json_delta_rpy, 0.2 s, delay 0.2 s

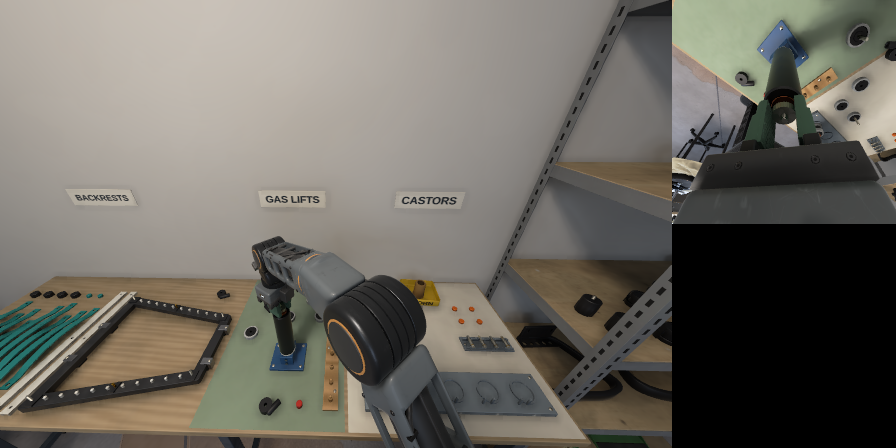R 467 336 249, 1 0 -100, 85 -53 1, 27. Base. Camera 31 168 766, 87 2 -49, 2 -100 0

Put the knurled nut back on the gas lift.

{"arm": {"position": {"x": 0.1, "y": 0.0, "z": 0.0}, "rotation": {"roll": 0.1, "pitch": 0.5, "yaw": -24.0}, "grip": 0.00}}
